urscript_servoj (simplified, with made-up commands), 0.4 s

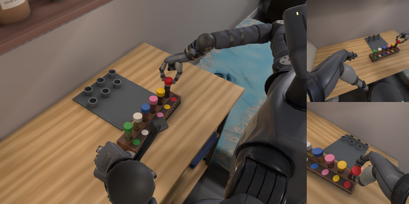R joints 62 76 -71 122 62 -49 56, 495 -258 147, -1 30 -95, 100 4 1, 29, tips 15 24 124, 24 68 126, 7 68 125, -10 42 56, -22 42 51. L joints 2 73 44 133 109 -92 50, 333 285 363, -12 -50 -86, -99 10 8, 96, tips 15 12 123, 21 -106 124, 4 -106 125, -13 -107 122, -28 -104 102. Torso joints 691. Base. Camera 144 569 907, 32 -63 -71, -87 -50 5
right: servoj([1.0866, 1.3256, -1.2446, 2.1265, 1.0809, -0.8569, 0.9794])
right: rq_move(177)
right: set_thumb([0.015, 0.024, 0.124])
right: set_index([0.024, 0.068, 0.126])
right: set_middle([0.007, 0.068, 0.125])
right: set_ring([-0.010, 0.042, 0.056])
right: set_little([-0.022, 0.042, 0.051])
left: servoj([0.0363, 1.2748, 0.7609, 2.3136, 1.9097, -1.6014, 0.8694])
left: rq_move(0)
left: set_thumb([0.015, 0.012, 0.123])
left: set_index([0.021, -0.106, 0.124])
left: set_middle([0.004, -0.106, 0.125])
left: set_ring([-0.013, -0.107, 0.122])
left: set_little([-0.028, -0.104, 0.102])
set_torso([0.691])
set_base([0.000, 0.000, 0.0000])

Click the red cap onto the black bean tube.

right: servoj([1.0845, 1.3246, -1.2461, 2.1235, 1.0802, -0.8548, 0.9776])
right: rq_move(216)
right: set_thumb([0.016, 0.034, 0.123])
right: set_index([0.023, 0.063, 0.125])
right: set_middle([0.007, 0.064, 0.124])
right: set_ring([-0.010, 0.043, 0.056])
right: set_little([-0.021, 0.042, 0.051])
left: servoj([0.0362, 1.2756, 0.7600, 2.3135, 1.9091, -1.6005, 0.8693])
set_base([0.000, 0.000, 0.0003])
